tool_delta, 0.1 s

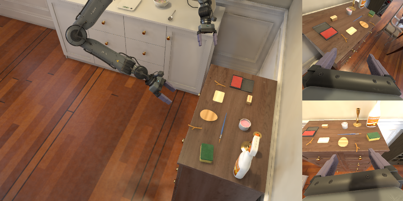R 121 1103 912, 79 54 -30, -27 -14 -95, 94. L 380 1105 1349, 10 61 -79, -98 -9 -20, 94. Base. Camera 2236, 1 78 62, 100 -1 0

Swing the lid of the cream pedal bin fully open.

R500500500 L500501500500500500500 B504453436
